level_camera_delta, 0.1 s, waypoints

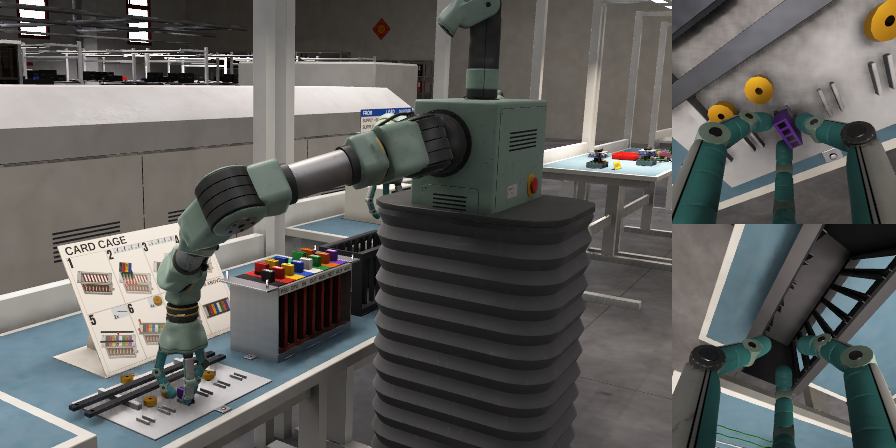R 147 376 2038, -1 100 0, -82 -1 57, 30, tips 0 -23 147, 20 12 146, -20 11 147. L -284 602 1316, -1 100 0, 57 0 82, 26, tips 0 21 146, 18 -11 147, -18 -10 147. Base. Camera 627, 0 20 98, 100 -2 0

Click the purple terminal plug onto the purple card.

R500500500500501500499i499500500m500500500 L500500500499501499489t500495500i495503500m506504500 B500500500
